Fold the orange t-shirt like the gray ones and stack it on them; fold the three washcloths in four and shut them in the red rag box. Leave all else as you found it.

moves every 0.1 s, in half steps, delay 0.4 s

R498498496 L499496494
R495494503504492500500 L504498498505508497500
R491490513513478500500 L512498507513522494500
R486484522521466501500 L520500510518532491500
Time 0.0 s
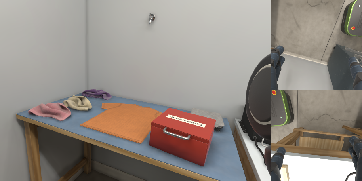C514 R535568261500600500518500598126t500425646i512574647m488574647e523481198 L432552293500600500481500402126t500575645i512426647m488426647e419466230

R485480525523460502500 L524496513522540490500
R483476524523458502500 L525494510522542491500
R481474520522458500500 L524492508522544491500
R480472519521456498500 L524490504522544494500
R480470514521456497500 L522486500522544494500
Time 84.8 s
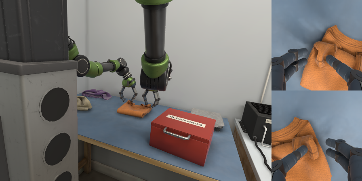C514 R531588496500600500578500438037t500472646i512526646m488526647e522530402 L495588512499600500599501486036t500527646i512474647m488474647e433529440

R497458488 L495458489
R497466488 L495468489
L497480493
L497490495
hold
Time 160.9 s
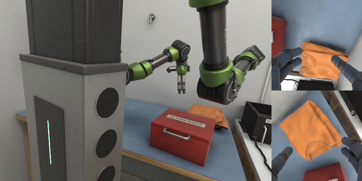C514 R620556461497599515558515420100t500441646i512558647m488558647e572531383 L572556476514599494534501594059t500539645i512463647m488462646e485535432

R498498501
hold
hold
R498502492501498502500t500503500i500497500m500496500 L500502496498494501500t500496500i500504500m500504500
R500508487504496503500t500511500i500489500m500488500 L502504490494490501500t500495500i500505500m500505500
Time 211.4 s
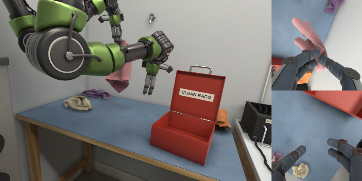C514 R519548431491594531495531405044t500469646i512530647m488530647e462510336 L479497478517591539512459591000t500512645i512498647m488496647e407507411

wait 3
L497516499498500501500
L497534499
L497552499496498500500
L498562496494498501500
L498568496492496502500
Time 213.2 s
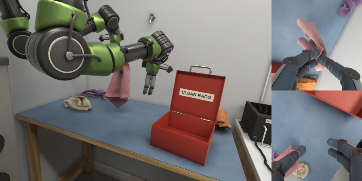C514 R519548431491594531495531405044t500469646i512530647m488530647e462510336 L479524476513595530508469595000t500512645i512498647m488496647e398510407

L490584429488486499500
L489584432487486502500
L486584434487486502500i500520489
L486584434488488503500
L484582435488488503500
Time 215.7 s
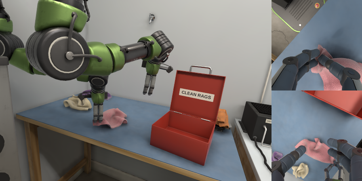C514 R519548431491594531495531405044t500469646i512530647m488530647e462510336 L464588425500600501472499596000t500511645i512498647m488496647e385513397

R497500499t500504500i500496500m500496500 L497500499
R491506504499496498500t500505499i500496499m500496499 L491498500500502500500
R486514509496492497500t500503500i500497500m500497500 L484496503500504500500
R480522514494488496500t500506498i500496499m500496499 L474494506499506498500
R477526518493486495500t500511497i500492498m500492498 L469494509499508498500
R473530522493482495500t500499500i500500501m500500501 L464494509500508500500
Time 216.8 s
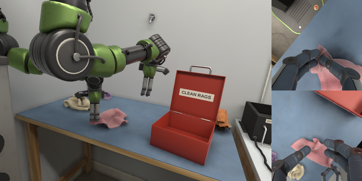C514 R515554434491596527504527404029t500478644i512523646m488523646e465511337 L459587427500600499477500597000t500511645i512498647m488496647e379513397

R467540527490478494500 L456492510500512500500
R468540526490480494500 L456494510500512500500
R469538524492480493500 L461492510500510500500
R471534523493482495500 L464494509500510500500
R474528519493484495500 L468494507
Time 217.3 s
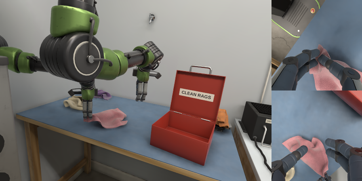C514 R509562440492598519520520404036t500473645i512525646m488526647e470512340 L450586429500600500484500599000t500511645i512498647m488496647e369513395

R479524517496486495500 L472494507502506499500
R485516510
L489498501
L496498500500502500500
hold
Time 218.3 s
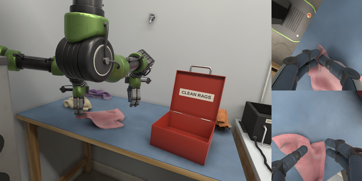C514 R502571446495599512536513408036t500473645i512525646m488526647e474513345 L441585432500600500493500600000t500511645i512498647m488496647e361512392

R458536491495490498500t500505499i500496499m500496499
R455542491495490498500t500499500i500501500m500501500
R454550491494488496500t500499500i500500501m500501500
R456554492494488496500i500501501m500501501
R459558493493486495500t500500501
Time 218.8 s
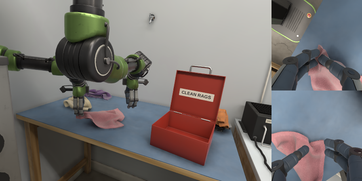C514 R498575445496600509540510409029t500477645i512523646m488523646e474513344 L441585432500600500493500600000t500511645i512498647m488496647e361512392

R466560494494488496500
R471560494494488496500
R478560495495492498500
R483558497495494498500
R489552496496496497500
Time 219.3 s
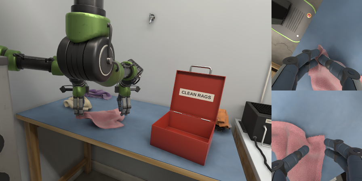C514 R489586444498600504548504412030t500476646i512523647m488523647e476513345 L441585432500600500493500600000t500511645i512498647m488496647e361512392

R492544497497496499500
R495530498
hold
hold
hold
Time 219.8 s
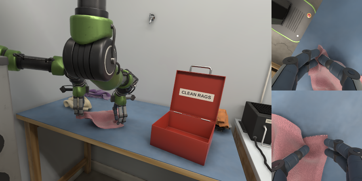C514 R486597443500600500551500414030t500476646i512523647m488523647e477513349 L441585432500600500493500600000t500511645i512498647m488496647e361512392

Rt500498500 L499500498
hold
Rt500503501i500495500m500495500
Rt500504501m500494500
Ri500495500
Rt500505500i500494500m500494500
R499506494497500499500t500506500i500495500m500494500
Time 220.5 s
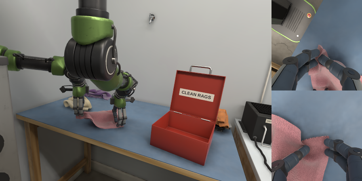C514 R486599444499600501552501415029t500477645i512523647m488523647e477513350 L441585432500600500493500600000t500511645i512498647m488496647e361512392

Ri500495500m500494500
Rt500505500i500494500m500494500
Rt500505500i500494500m500494500
Rt500505500i500494500m500494500
R500504496t500499500i500494500m500494500
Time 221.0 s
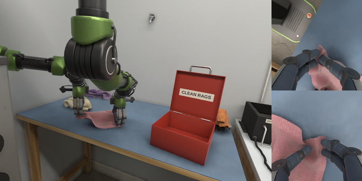C514 R486599444499600501552501415015t500483646i512515647m488514647e477513350 L441585432500600500493500600000t500511645i512498647m488496647e361512392

Rt500499500i500494500m500493499
Ri500494499m500493499
Ri500493499m500493499
Rt500505498i500495497m500495497
Rt500515494i500488494m500488494
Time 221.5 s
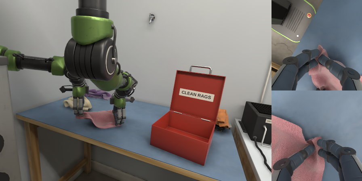C514 R486599444500600500552500415004t500486645i512507647m488507648e477513350 L441585432500600500493500600000t500511645i512498647m488496647e361512392

Rt500524488i500482490m500481489
Rt500525487i500480489m500480489
R500504496
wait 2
R504492494500504500500 L500490500502502499500
R506478490502508499500 L501478502502504499500
R510464488504512498500 L500468504504506498500
R511452486504514498500 L501462506504506498500
R514444487504514498500 L501458506504506500500
R513440485504516498500 L502454508504506500500
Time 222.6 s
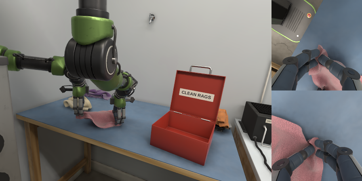C514 R486598443500600500551500414000t500487644i512504646m488503646e477513349 L441584432500600500493500600000t500511645i512498647m488496647e360511392

R515436486504518498500 L503450510506508499500
R514432484504518498500 L503446510505508497500
R514426484506520499500 L503444510505510497500
R514424482506520499500 L504442509505510497500
R514422482506522499500 L505440511508512498500
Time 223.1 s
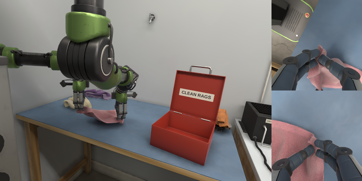C514 R489589441501600502543502410000t500487644i512504646m488503646e475512342 L442576434501600503497497600000t500511645i512498647m488496647e359511391

R513420480506522499500 L505438511508512498500
R513420480508522498500 L505438511508512498500
R513420480508522498500 L505440511508512498500
R512420483510524497500 L506440513508512498500
R512420483508524498500 L506440513508512498500
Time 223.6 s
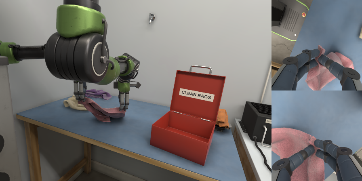C514 R492574438502600506530505405000t500487644i512503646m488503646e473511334 L443565436503600507504493600000t500511645i512498647m488496647e357511391

R509422482508522498500 L506442513508512498500
R509426482509520500500 L506444513508512498500
R507430483509520500500 L508446512508512498500
R506434484508520498500 L507448510508510498500
R505436487508518498500 L507452510508510498500
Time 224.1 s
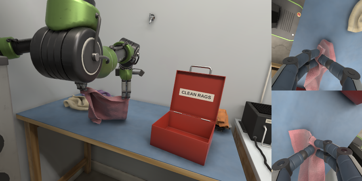C514 R494558435504599512514511402000t500487644i512503646m488503646e470510328 L444553439505599512512488599000t500511645i512498647m488496647e357511391

R505442487506516499500 L504458509506510499500
R503448488506514499500 L506462508506508499500
R501454488504512500500 L505466506506508499500
R501468493 L503476505
R500482496502506499500
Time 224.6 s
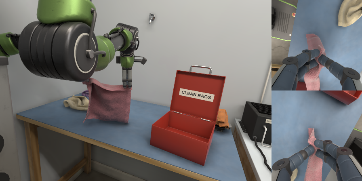C514 R496544432507598517501517401000t500487644i512503646m488503646e470508323 L446542441507598517519482597000t500512645i512498647m488497647e358511391

L500494500
R499498498
hold
hold
hold
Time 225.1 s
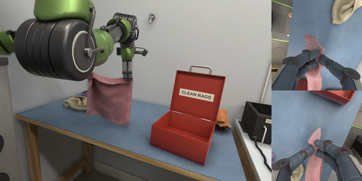C514 R496537430508598519495519402000t500488644i512503646m488503646e470508322 L446537443508598519523479595000t500512645i512498647m488497647e359511391

hold
L502500499
hold
hold
R500500500
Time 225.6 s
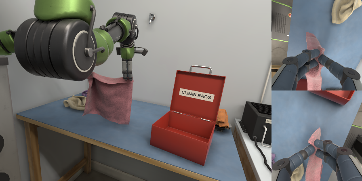C514 R496537430508598519494519402000t500488644i512503646m488503646e470508322 L446537443508598519523479595000t500512645i512498647m488497647e359511391

hold
hold
R499500498
hold
hold
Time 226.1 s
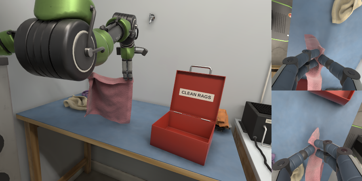C514 R497537430508598519494519402000t500488644i512503646m488503646e470508322 L447537443508598519523479595000t500512645i512498647m488497647e359511391

hold
hold
hold
hold
hold
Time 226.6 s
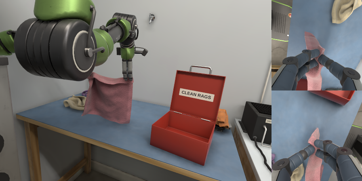C514 R497537430508598519494519402000t500488644i512503646m488503646e470508322 L447537443508598519523479595000t500512645i512498647m488497647e359511391

hold
hold
hold
hold
hold
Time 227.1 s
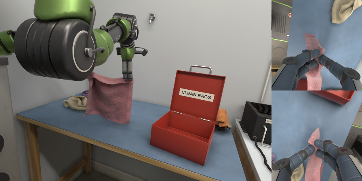C514 R497537430508598519494519402000t500488644i512503646m488503646e470508322 L447537443508598519523479595000t500512645i512498647m488497647e359511391

hold
hold
hold
hold
hold
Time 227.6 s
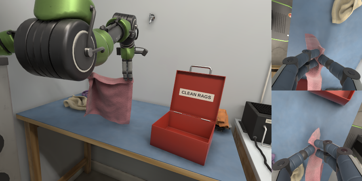C514 R497537430508598519494519402000t500488644i512503646m488503646e470508322 L447537443508598519523479595000t500512645i512498647m488497647e359511391

hold
hold
hold
hold
R503504510 L500504509
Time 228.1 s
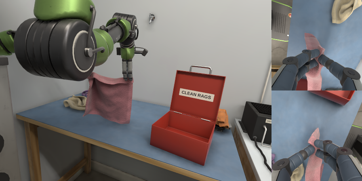C514 R497537430508598519494519402000t500488644i512503646m488503646e470508322 L447537443508598519523479595000t500512645i512498647m488497647e359511391

R506508522 L502510521
R511514532 L505514533
R513516540 L507518541
R515520544 L507520546
R515522548 L508522549
R514524551 L510526553
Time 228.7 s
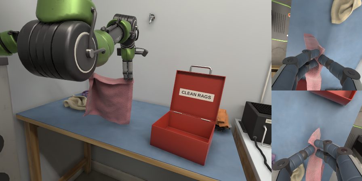C514 R497538433508598519494519402000t500488644i512503646m488503646e470509325 L447538445508598519523479595000t500512645i512498647m488497647e360511391

R515528553 L511528555
R515530555 L510530557
R516532557 L511532559
R515534559 L512534561
R516536561 L512536561
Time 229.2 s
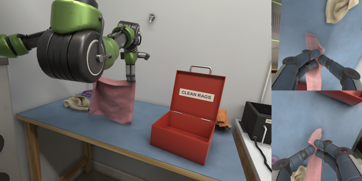C514 R501543443508598519494519402000t500488644i512503646m488503646e473511334 L449543456508598519523480595000t500512645i512498647m488497647e365512391

R515538562 L512538561
R515540562 L513540563
R515542562 L513542563
R515542562 L515544562
R514544560 L514544560
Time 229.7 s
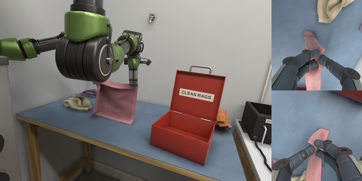C514 R504551455508598518494519402000t500488644i512503646m488503646e476513345 L452551468508598519523480595000t500512645i512498647m488497647e372513393

R515546557 L513546558
R514546556 L512546556
R513546554 L513546554
R511544550500500500500 L511544550499500498500
R510544548 L509544547498500501500
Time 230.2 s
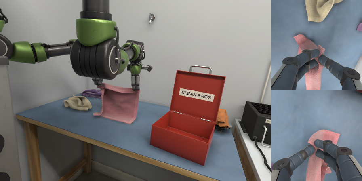C514 R507560468508598518494519402000t500488644i512503646m488503646e479513357 L455560481508598519523480595000t500512645i512498647m488497647e379513399

R510542544496500502500 L510542544496500502500
R509542542495500503500 L509542542495500503500
R509540536495500503500 L509540536495500503500
R507538532495500503500 L508538534495500503500
R507534528495500503500 L505536529495500503500
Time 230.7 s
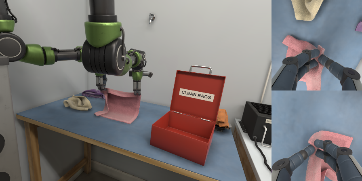C514 R510569478508598518494518402000t500488644i512503646m488503646e482511368 L457569491507598518523481595000t500512645i512498647m488497647e386512405

R505530524495500503500 L505530524
R503520516 L503520516496500502500
hold
hold
hold
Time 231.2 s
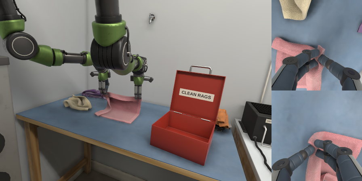C514 R511577485506599513494514401000t500488644i512503646m488503646e485509378 L459577498506599514524485596000t500512645i512498647m488497647e392510412

R499498498
hold
R499496498 L499496498
R499484494 L497484493502502499500
R500470487 L494470487504502498500
